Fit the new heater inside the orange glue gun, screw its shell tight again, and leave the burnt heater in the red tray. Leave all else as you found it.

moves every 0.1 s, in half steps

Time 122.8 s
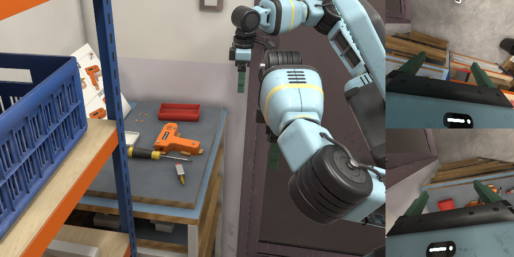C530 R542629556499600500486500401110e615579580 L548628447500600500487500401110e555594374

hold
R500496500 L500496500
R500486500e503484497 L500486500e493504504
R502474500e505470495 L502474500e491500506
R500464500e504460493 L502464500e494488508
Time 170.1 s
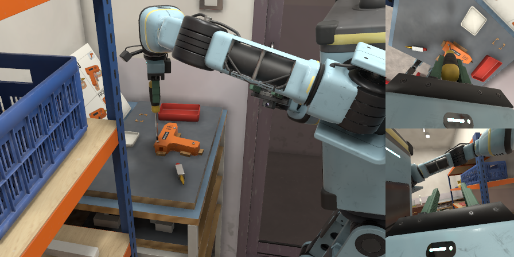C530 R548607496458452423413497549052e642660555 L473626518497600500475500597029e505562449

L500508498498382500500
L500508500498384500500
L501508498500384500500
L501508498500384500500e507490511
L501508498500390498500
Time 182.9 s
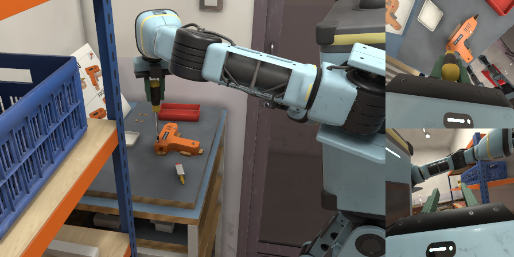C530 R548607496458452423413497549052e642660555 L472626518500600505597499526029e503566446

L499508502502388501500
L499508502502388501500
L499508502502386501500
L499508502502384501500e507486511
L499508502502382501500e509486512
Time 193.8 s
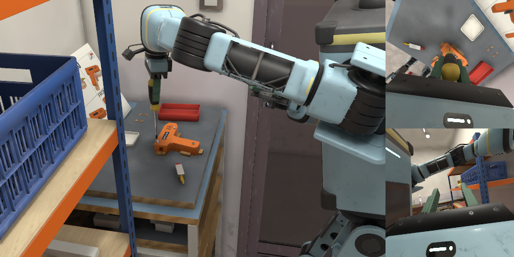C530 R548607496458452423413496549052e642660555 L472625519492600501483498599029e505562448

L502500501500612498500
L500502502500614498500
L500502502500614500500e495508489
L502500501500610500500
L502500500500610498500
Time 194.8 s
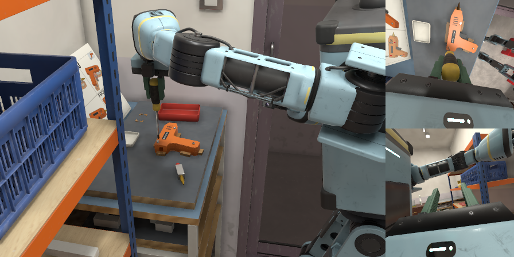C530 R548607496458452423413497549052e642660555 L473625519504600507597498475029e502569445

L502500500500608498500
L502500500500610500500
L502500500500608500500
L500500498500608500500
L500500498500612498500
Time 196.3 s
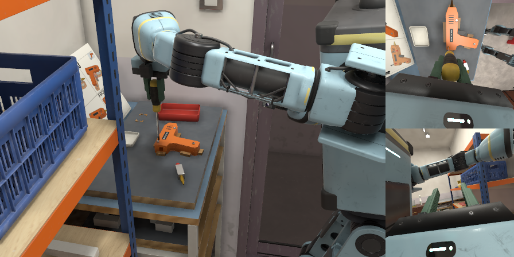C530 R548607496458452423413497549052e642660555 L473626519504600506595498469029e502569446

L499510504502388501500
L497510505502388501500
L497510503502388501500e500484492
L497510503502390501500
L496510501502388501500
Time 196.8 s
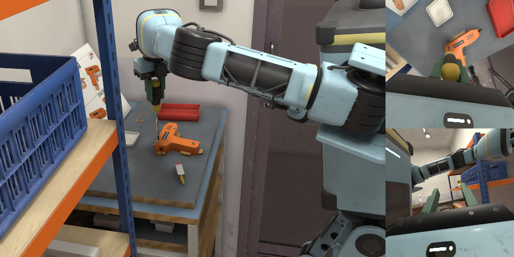C530 R548607496458452423413497549052e642660555 L472626519497600506575499566029e503565444

L498510500502388501500
L498510500502388501500
L498510500500386502500
L498510500502384501500
L500510500502384501500
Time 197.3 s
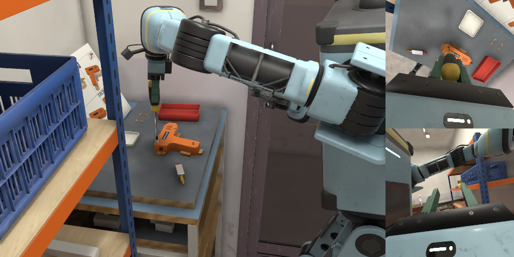C530 R548607496458452423413497549052e642660555 L472626518492600500489499599029e504562447

L500510500502384501500
L500510502502384501500
L500510502502382500500e512496522
L500508500502382501500e511496520
L502508500502386501500
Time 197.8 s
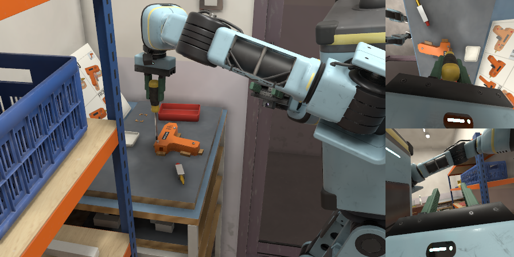C530 R548607496458452423413496549052e642660555 L472626518496600492404498527029e507561453

L500508500502422501500
L500508500502468500500
L500508500500492500500
hold
hold
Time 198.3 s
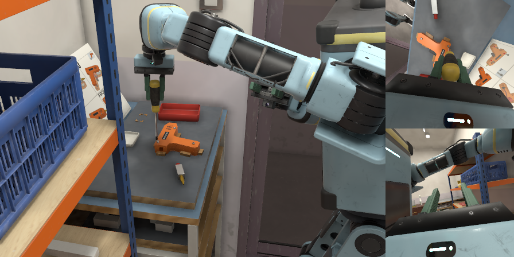C530 R548607496458452423413496549052e642660555 L472626518498600492400498503029e508561455

L499500502500504500500
L499490502498512499500
L499488502498546499500
L499492502500586500500
L498500500500604500500
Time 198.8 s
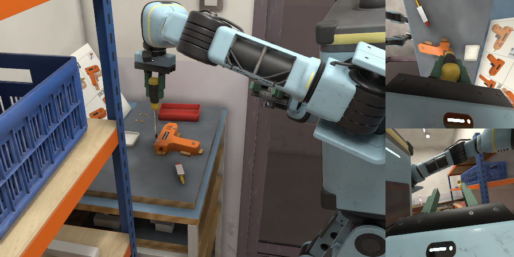C530 R548607497458452423413496549052e642660555 L472624519495600492408498538029e508561454

L498502500500608498500
L499502502500610498500
L500500502500612498500
L500496502500612498500
L500498502502612500500
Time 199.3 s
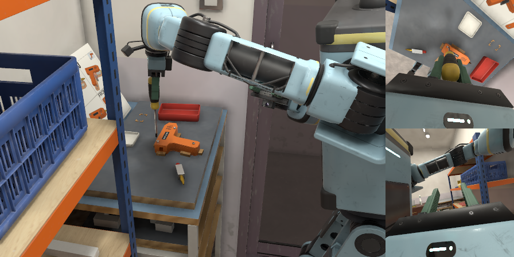C530 R548607496458452423413496549052e642660555 L472624519491600501498499600029e505561448

L500498502502610500500
L502498501500610498500
L503496503500612498500
L502496501500612500500e496506493
L502496500500608500500
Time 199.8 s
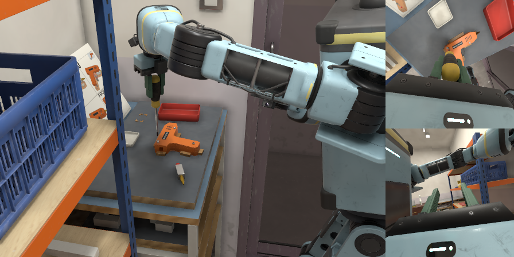C530 R548607496458452423413496549052e642660555 L472623520496600509586499552029e503564444

L502496500500606500500
L502498500500608498500
L502496501500606498500
L504496499500606500500
L502496500500606500500
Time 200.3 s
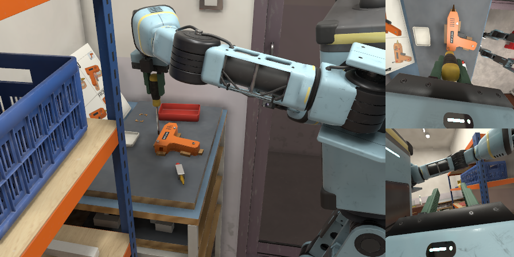C530 R548607496458452423413497549052e642660555 L473621519505600508589499455029e503568445

L501498498500606500500
L501500498500606500500
L500498498500608498500
L500496498500610498500
L500498498500610500500
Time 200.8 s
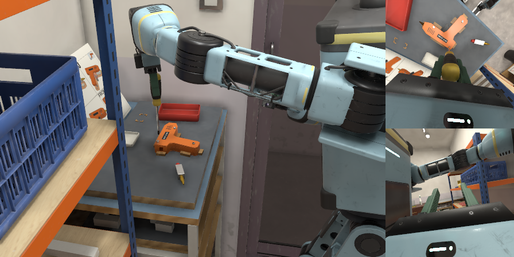C530 R548607496458452423413497549052e642660555 L473621519510600500518499402029e505570451

L500500498500610500500
L500500498500612500500
L498500499500612500500
L498500500500590500500
L500500500500544500500
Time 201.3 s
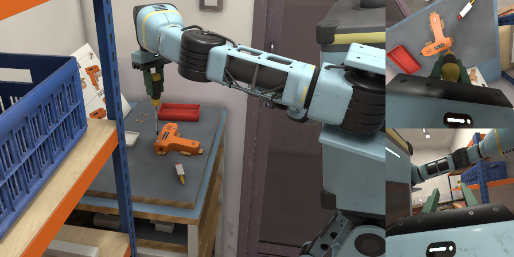C530 R548607496458452423413497549052e642660555 L473621519505600493427499431029e507570455

L500500498500512500500
hold
L500500500
hold
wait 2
L500510500
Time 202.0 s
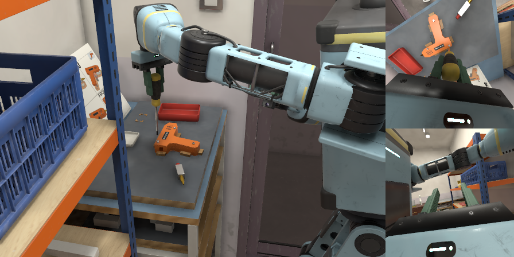C530 R548607496458452423413497549052e642660555 L473621518504600493424499435029e506570455

L501518498
L501520498498500499500
L502514500
L502512501
L500510500
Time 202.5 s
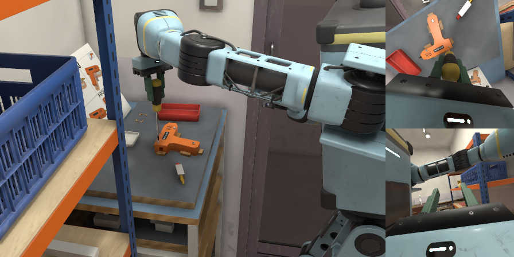C530 R548607496458452423413497549052e642660555 L473626518505599491424498435029e506572455

L500510498
L500510500500498500500
L502508500500488500500
L502508500500476500500
L500508500500462498500
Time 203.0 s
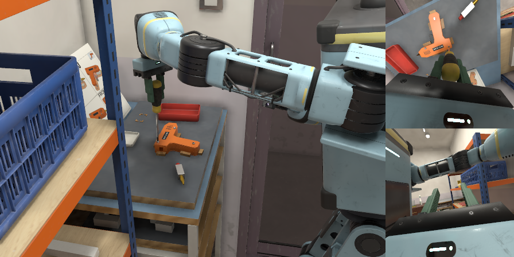C530 R548607496458452423413497549052e642659555 L473626518505600492430498429029e506573454

L500508502500450498500
L502508501500440498500e496498493
L504508501502434500500e493498489
L504508501502430500500e493502487
L505508503501430498500e495504489
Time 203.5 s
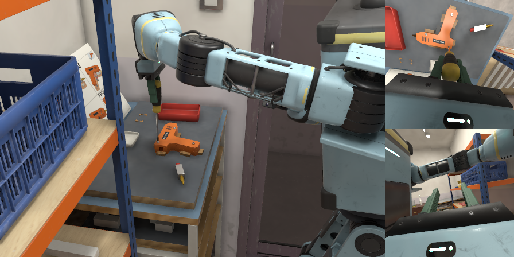C530 R548607496458452423413496549052e642659555 L473626518508600497486498401029e505572453

L503508503501430496500e493504487
L505508503501430498500
L505510503501430498500
L503510503503430497500
L503510505503430497500
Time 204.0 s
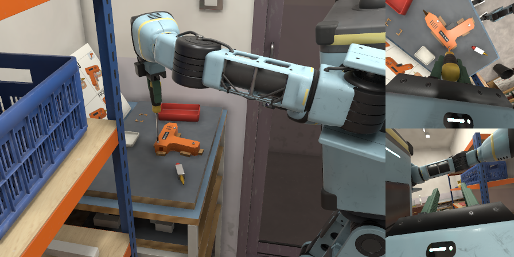C530 R548607496458452423413497549052e642660555 L473626518508600502549498413029e503571449

L503510505503430497500
L503508505503418497500
L501508504504404499500
L501508506504398499500
L499508504504394499500
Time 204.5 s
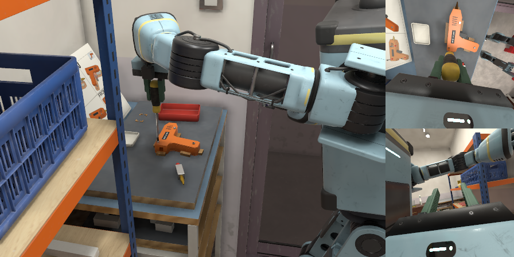C530 R548607496458452423413496549052e642660555 L473627519502600508598499480029e502570444

L499508504504392499500
L501508504504394499500e501486494
L501508504504394499500e501484498
L501508504503392497500
L501508504503392497500
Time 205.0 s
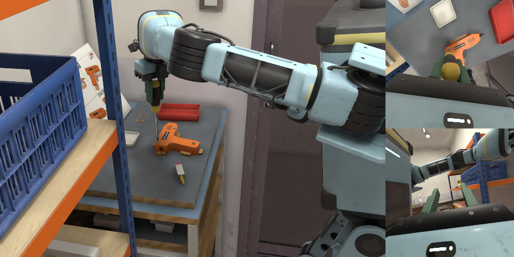C530 R548607496458452423413497549052e642660555 L472627519493600506569500572029e502566443

L501508504504390499500
L501508504504388499500
L501508504506384499500
L503508503506384501500
L503508503506384501500
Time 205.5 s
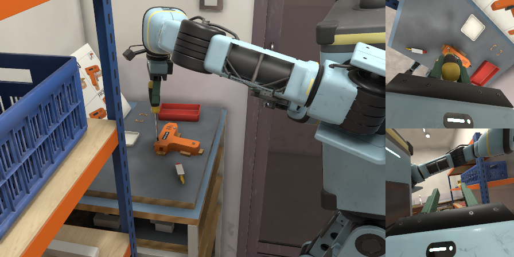C530 R548607496458452423413496549052e642660555 L472626518490599496470500596029e505563448

L501508506506382501500e510496522
L501508506506382501500
L501508506505382503500
L501506504505382503500
L501506504505402503500
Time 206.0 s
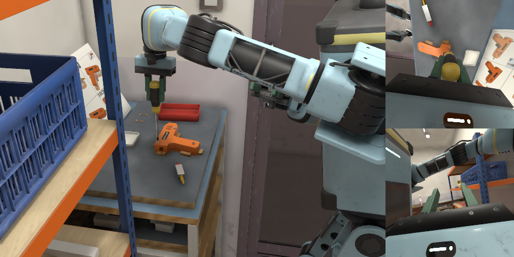C530 R548607496458452423413496549052e642660555 L473626517497599489402499518029e508563455

L499506504505446503500
hold
hold
L497508505504500501500
hold
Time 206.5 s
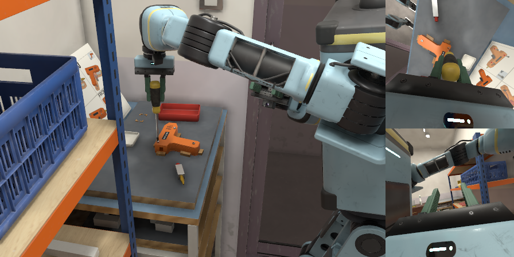C530 R548607496458452423413496549052e642660555 L473626517499599488400499503029e508563456

hold
hold
L497498505502506501500
L497490505499520502500
L497488505500556502500
L497494503502592501500
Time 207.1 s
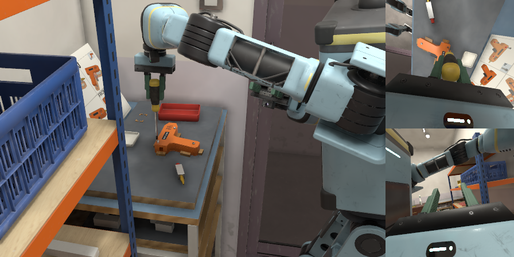C530 R548607497458452423413496550052e642660555 L472625518495599489403498524029e508562455

L498500500500610500500
L498500500500612500500
L499500502500612498500
L499500502500614498500
L501502504500612498500e489502474
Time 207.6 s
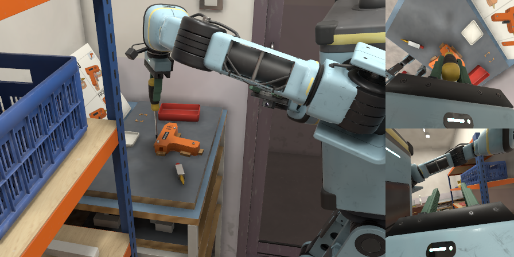C530 R548607496458452423413496549052e642660555 L472625519488599499473498596029e504562447

L501502504500612500500
L503500503500612500500
L502500501500610498500
L502502501500608498500
L502502501500608498500
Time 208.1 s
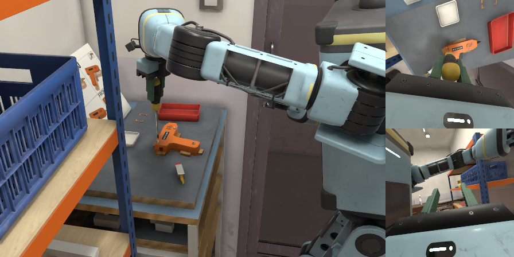C530 R548607496458452423413496549052e642660555 L472625519493599510570498571029e502565442

L502500501500606500500
L502500501500606500500
L504500499500604498500
L504500499500604498500
L502500500500602500500
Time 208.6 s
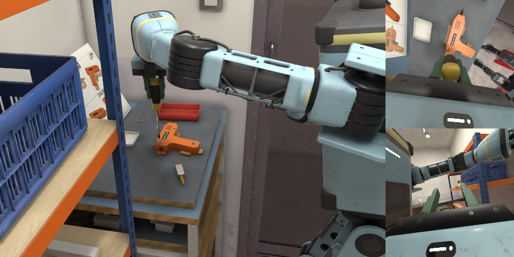C530 R548607496458452423413496549052e642660555 L473625519504599511599497489029e501570443

L502502500500602500500
L501500498500604500500
L501500498500606498500
L501500498500608498500
L501500498500608500500
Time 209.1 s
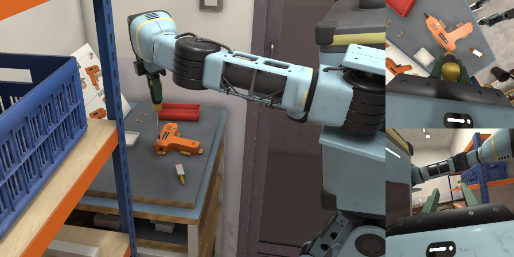C530 R548607496458452423413497549052e642660555 L473625519512599502536497407029e504572450

L500500498500602500500
L500508498500562500500
L500514500500514500500
L500510500500456500500
L500510502500412500500
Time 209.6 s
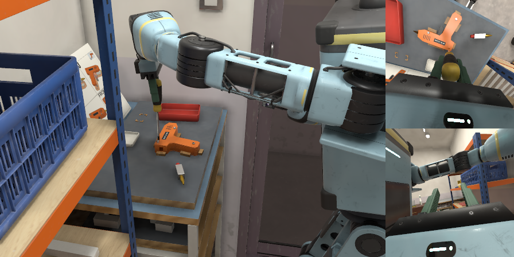C530 R548607496458452423413496549052e642660555 L474626519512599498503497400029e505573453

L499510502502398500500
L499510502502398500500
L499510504500396500500
L499510504500394500500
L499510504502394501500
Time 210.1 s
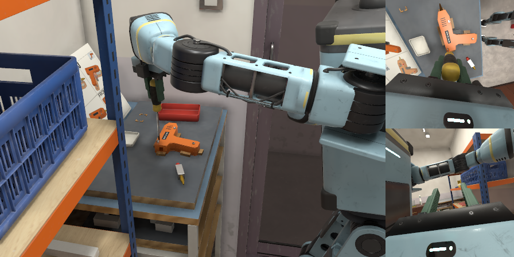C530 R548607496458452423413497549052e642660555 L473626519508599508584497446029e502572446

L499510504502394501500
L497510505502392501500
L497510503502392501500
L497510503504394501500
L496510501504394501500
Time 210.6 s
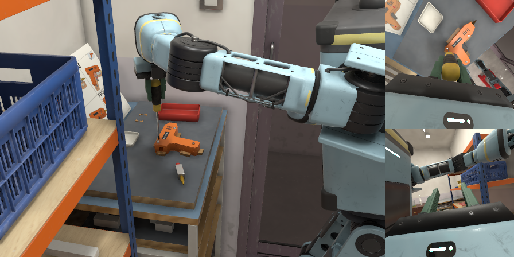C530 R548607496458452423413497549052e642660555 L473626519497599511592498540029e501570442

L496510501502392501500
L496510501502392501500
L498510500502390501500
L498510500502386501500
L497502497500386502500
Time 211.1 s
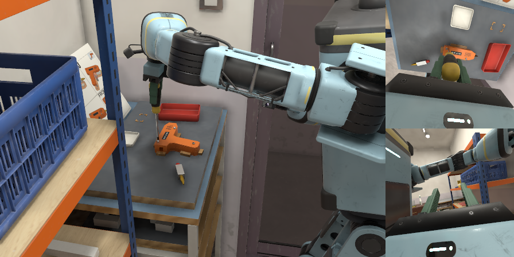C530 R548607496458452423413497550052e642660555 L472627519488599504512498599029e502568444

L500496498500386502500e515486529
L501498498500386500500
L501498498500384500500
L501504496500386500500
L501502498500386500500e513496528
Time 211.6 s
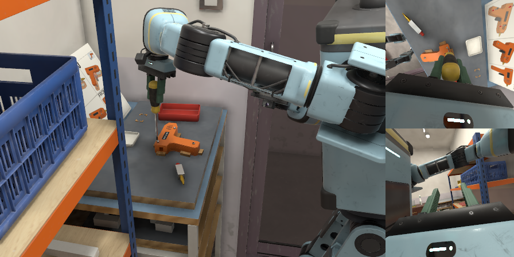C530 R548607496458452423413497549052e642660555 L472627518491599492418498557029e506566452

L504500499500386500500
L504498499500420502500
L502498500500468500500
hold
L500502500500500500500
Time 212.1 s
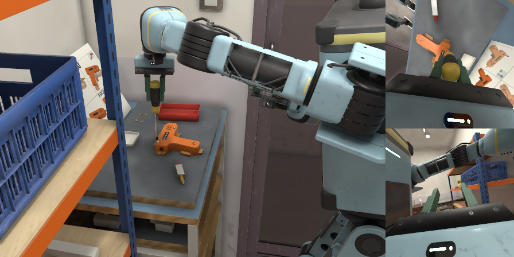C530 R548607496458452423413496549052e642660555 L472627518498599488400498503029e507566455

hold
hold
L500496500500504500500
L500490500500512498500
L500490500500542498500
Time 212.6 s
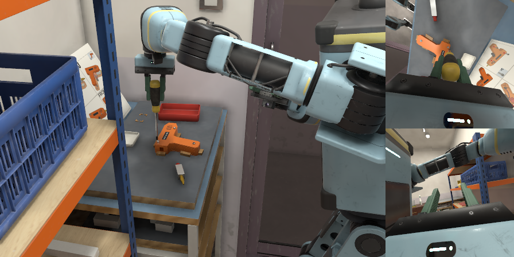C530 R548607496458452423413496549052e642660555 L472626518497599488400498507029e507565455

L499496502500582500500
L499500502500604500500
L498500500500610500500
L499500502500612500500
L499498502500612498500
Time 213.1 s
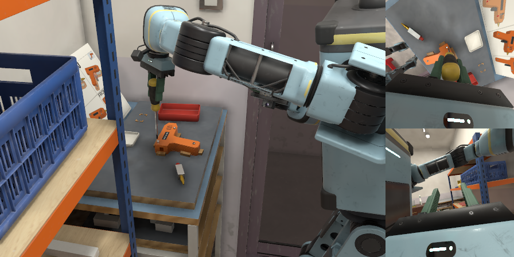C530 R548607496458452423413497549052e642660555 L472625519489599496446498584029e505564449

L500498502500612498500
L501498504500612500500
L501498504500610500500
L500496502500610498500
L502496501500610498500
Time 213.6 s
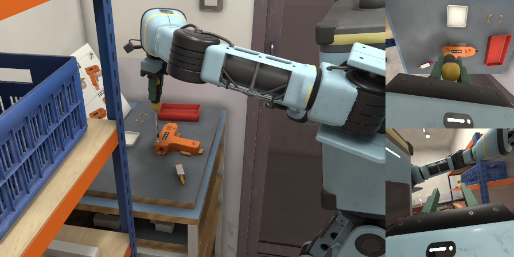C530 R548607496458452423413497549052e642660555 L472624519491599507547498588029e502566443

L502496501500606500500
L502496501500606500500e499506496
L502496501500608500500
L504496501500606498500
L504498499500606498500
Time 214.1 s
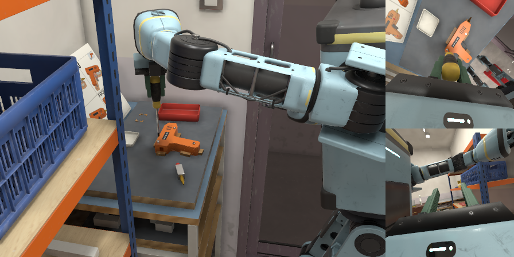C530 R548607496458452423413496549052e642660555 L473623520500599512599498517029e501569442

L502494500500606500500
L501496498500606500500
L503498497500608498500
L504496499500606500500
L501496498500606500500
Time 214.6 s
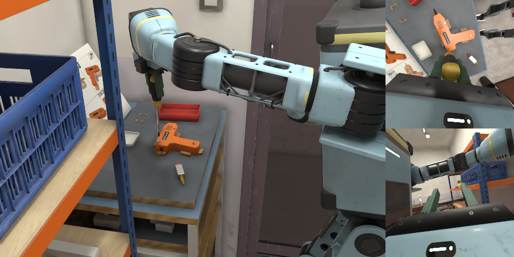C530 R548607496458452423413497549052e642660555 L474622519511599506560498420029e503572448

L499498496500606500500
L500500498500608500500
L500498498500610500500
L500500498500610498500
L497500497500610498500
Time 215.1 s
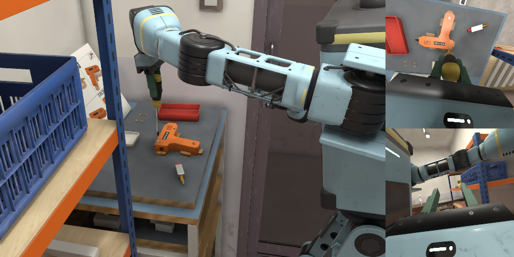C530 R548607496458452423413497549052e642660555 L474622518511599495472498404029e506572455

L498500499500602500500
L498498499500560500500
L500498500500520500500
hold
L500500500
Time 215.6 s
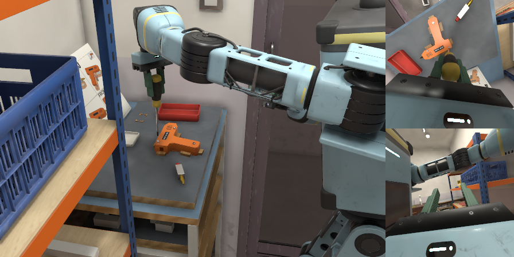C530 R548607496458452423413497549052e642660555 L473622518506599490424498435029e507572457

hold
hold
hold
L500510498
L501520496498500499500
L501520496
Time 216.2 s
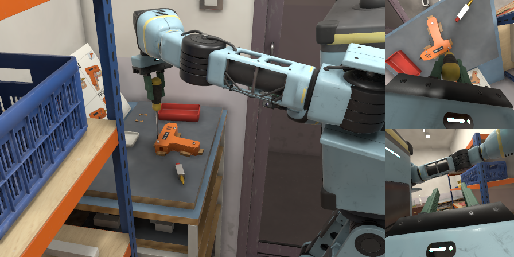C530 R548607496458452423413497549052e642660555 L473625517507599489424498435029e507573457

L500514498
L500510500
L500510500500498500500
L500506500500488500500
L500506500500476500500
